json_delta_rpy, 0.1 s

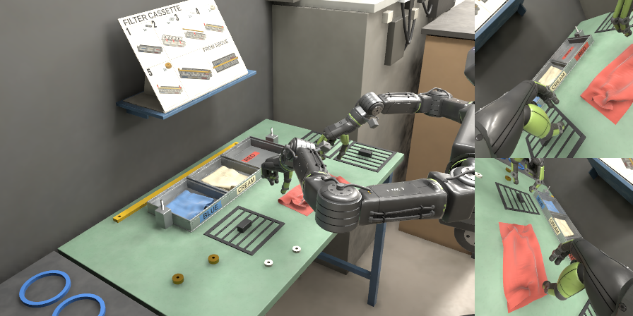R 503 -151 109, 12 8 -99, 82 56 14, 42, tips 15 18 124, 24 75 126, 6 75 125, -10 40 66, -21 39 60. L 563 136 132, 12 -7 -99, -86 50 -14, 36, tips 14 -21 125, 24 -72 125, 7 -72 126, -10 -40 66, -22 -39 60. Base. Camera -1 1255 915, 47 -74 -48, -86 -51 -5

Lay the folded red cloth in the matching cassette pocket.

{"right": {"position": {"x": 1.5, "y": 5.1, "z": -3.4}, "rotation": {"roll": -0.3, "pitch": 0.2, "yaw": 3.3}, "grip": 0.45, "thumb": {"thumb_x": -0.1, "thumb_y": -1.1, "thumb_z": 0.0}, "index": {"index_x": 0.0, "index_y": 0.9, "index_z": 0.0}, "middle": {"middle_x": 0.0, "middle_y": 0.9, "middle_z": 0.0}}}
